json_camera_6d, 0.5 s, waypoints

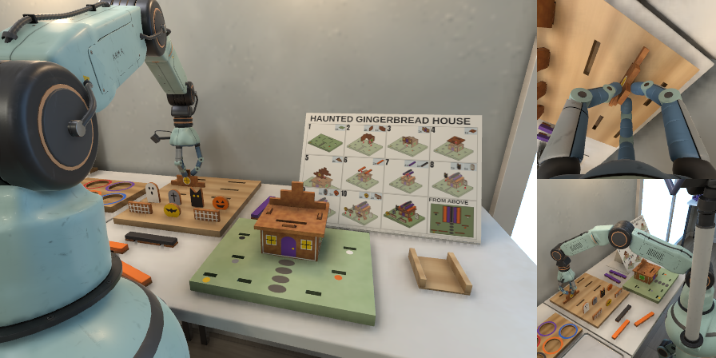R -271 -24 973, 0 96 27, 26 -26 93, 17, tips 0 -16 146, 14 8 146, -15 8 147. Base. Camera 373, -2 -94 -34
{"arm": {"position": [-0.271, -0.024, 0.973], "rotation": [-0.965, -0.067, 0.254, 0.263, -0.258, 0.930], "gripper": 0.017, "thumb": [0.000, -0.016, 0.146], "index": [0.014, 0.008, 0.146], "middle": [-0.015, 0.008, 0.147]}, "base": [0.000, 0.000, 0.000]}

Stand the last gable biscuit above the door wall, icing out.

{"arm": {"position": [-0.271, -0.023, 0.973], "rotation": [-0.965, -0.067, 0.254, 0.263, -0.260, 0.929], "gripper": 0.000, "thumb": [0.000, -0.010, 0.144], "index": [0.006, 0.004, 0.143], "middle": [-0.006, 0.003, 0.143]}, "base": [0.000, 0.000, 0.000]}
